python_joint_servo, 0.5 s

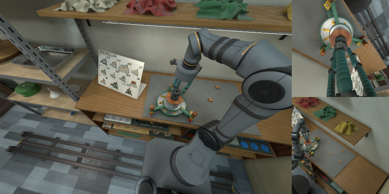R joints 37 -72 -1 101 -29 91 100, 426 62 214, 8 0 -100, -100 1 -8, 49. Torso joints 690. Base. Camera 13 182 675, 58 11 -81, 18 -98 0
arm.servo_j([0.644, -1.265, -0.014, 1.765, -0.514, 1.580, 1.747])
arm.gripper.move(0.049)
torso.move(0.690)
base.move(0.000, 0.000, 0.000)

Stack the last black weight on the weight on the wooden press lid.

arm.servo_j([0.652, -1.291, -0.039, 1.816, -0.503, 1.510, 1.800])
arm.gripper.move(0.039)
